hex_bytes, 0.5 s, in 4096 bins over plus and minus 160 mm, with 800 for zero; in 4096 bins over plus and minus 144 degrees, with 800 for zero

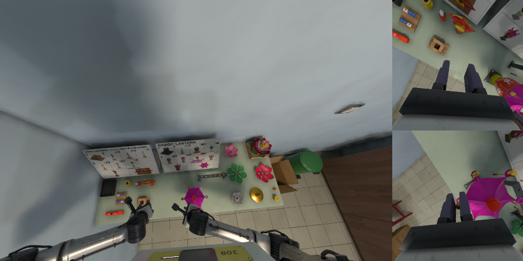R -50 831 -115, -36 93 11, 30 0 95, 12. L -279 818 -89, -18 91 37, 90 0 45, 34. Base. Camera 1058, 0 91 40, 100 0 0

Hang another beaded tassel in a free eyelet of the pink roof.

7A47FB8E1800800800BEC800800800800800800A40800800800
